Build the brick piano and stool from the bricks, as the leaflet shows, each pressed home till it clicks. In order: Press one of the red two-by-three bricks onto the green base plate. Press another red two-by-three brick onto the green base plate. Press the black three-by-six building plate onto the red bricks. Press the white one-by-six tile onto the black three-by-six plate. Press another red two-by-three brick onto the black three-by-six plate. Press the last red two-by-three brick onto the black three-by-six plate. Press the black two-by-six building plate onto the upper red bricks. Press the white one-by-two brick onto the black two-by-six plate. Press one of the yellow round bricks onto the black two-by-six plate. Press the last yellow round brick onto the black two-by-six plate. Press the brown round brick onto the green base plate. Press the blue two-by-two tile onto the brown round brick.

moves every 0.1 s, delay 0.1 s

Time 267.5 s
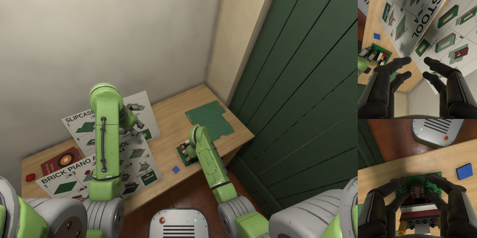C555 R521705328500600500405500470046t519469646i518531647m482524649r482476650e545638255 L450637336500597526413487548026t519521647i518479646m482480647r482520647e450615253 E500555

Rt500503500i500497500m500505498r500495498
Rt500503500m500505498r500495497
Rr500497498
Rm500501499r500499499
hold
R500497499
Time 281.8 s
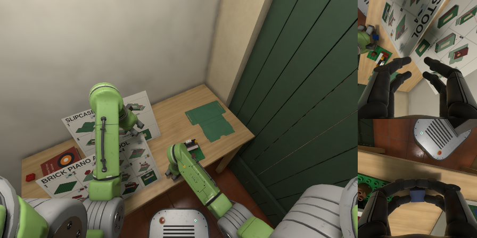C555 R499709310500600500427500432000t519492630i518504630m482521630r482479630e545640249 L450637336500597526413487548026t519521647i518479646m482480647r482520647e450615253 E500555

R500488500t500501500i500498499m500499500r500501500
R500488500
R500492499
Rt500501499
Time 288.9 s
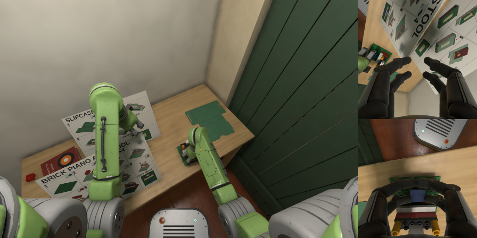C555 R520705327500600499407500463000t519491630i518504630m482521630r482479630e545639254 L450637336500597526413487548026t519521647i518479646m482480647r482520647e450615253 E500555

hold
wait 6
R499501498
hold
R499500498500501500500
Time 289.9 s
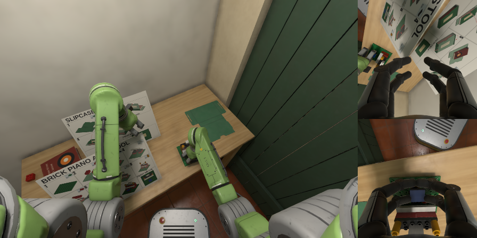C555 R520705327500600499407500463000t519491630i518504630m482521630r482479630e545639254 L450637336500597526413487548026t519521647i518479646m482480647r482520647e450615253 E500555

hold
hold
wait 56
R501501500
R504502502501499500500
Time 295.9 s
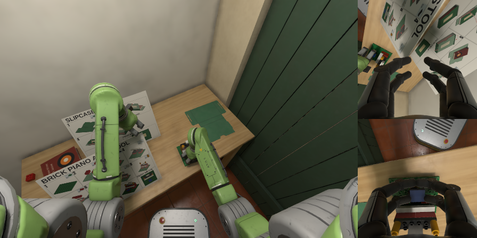C555 R520705326500600499407500464000t519491630i518504630m482521630r482479630e545639254 L450637336500597526413487548026t519521647i518479646m482480647r482520647e450615253 E500555

R506502503
R505501502
hold
hold
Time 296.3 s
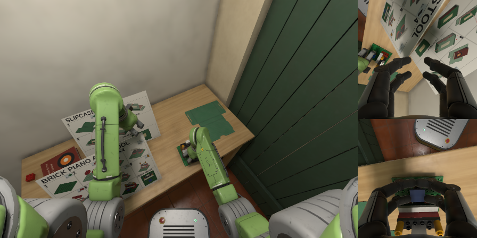C555 R522705327500600500407500463000t519491630i518504630m482521630r482479630e545639254 L450637336500597526413487548026t519521647i518479646m482480647r482520647e450615253 E500555

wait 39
R500502499
R500502499499499501500
R500502499
R500502500500500500500
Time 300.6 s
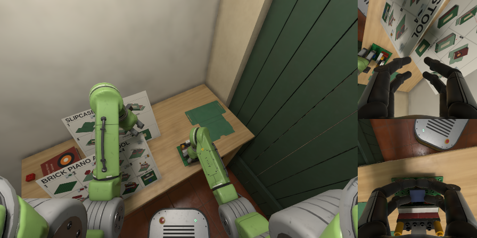C555 R522706327499600499407499462000t519491630i518504630m482521630r482479630e545639254 L450637336500597526413487548026t519521647i518479646m482480647r482520647e450615253 E500555

R500503500
R500503499
hold
R500502499
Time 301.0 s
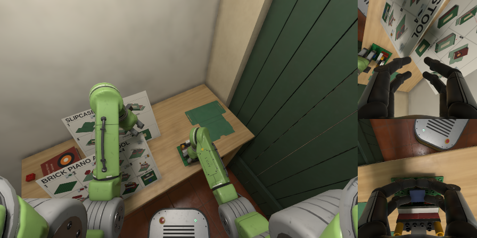C555 R522706327500600500407500463000t519491630i518504630m482521630r482479630e545639254 L450637336500597526413487548026t519521647i518479646m482480647r482520647e450615253 E500555

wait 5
Rt500498500i500502500m500501500r500500499
Rt500490501i500513501m500504501r500496501
Rt500482502i500522501m500507501r500493501
Rt500482500i500522500m500507501r500492501
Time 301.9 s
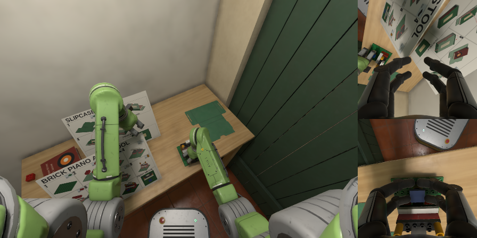C555 R522706327500600500407500463008t519486631i518510631m482523630r482478630e545639254 L450637336500597526413487548026t519521647i518479646m482480647r482520647e450615253 E500555

R500500500
Rt500495499m500503500
Rr500499500
hold
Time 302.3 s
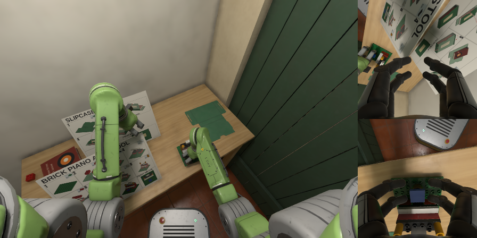C555 R522706327500600500407500463042t519471631i518529630m482529631r482471630e545639254 L450637336500597526413487548026t519521647i518479646m482480647r482520647e450615253 E500555

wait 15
R500500499
R500496499
R500492500
R500491500
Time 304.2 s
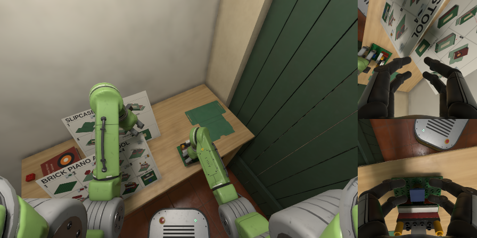C555 R522705327500600500407500463042t519471631i518529630m482529631r482471630e545639254 L450637336500597526413487548026t519521647i518479646m482480647r482520647e450615253 E500555

R500493500
R500496499
hold
hold
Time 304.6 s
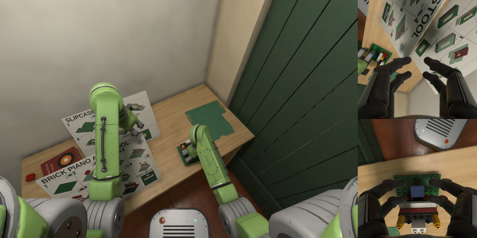C555 R522702327500600500407500463042t519471631i518529630m482529631r482471630e545639254 L450637336500597526413487548026t519521647i518479646m482480647r482520647e450615253 E500555

Rt500503500i500499500m500499500r500501500
R500502499t500508500i500493500m500493500r500507500
R500503499t500513500i500488500m500488500r500512500
Ri500488500m500488500r500512500
R500502500t500507500i500488500m500488500r500512500
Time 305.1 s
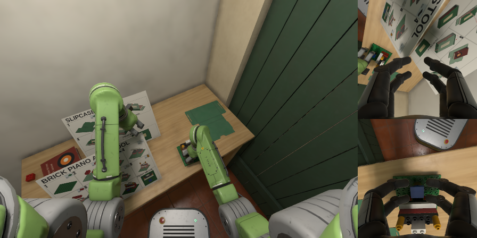C555 R522703327500600500407500463025t519480631i518521631m482522631r482478631e545639254 L450637336500597526413487548026t519521647i518479646m482480647r482520647e450615253 E500555

R500503500t500505500i500495500m500495500r500505500
R501503499t500504500i500495500m500495500r500505500
R501502499t500498498i500494497m500494497r500506497
R500502499t500498500i500498500m500498500r500502500
